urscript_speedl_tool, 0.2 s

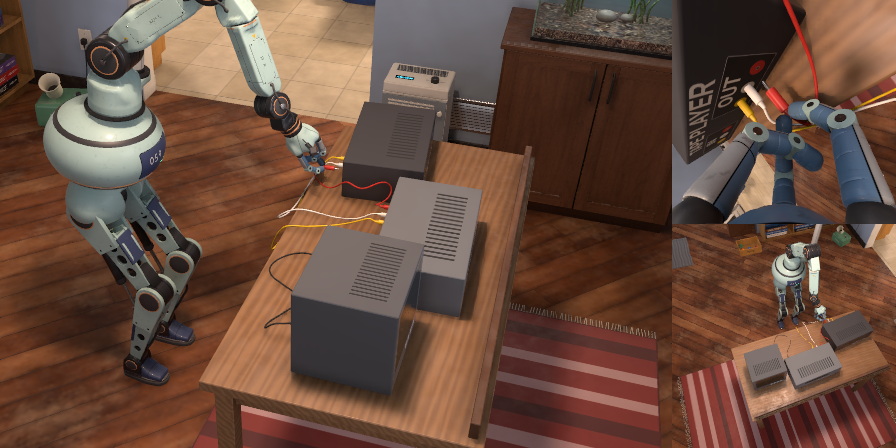R 5 1250 2022, 55 82 19, -84 54 11, 15, tips 0 28 101, 12 7 145, -4 2 142. Base. Camera 1307, 2 58 81, 100 -3 0

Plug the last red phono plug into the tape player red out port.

speedl(in_tool([0.005, 0.001, 0.036, 0.00, 0.00, 0.00]), a=5)
rq_move(255)
set_thumb([0.000, 0.000, 0.000])
set_index([0.000, 0.000, 0.000])
set_middle([0.000, 0.000, 0.000])
set_base([0.000, 0.000, 0.00])
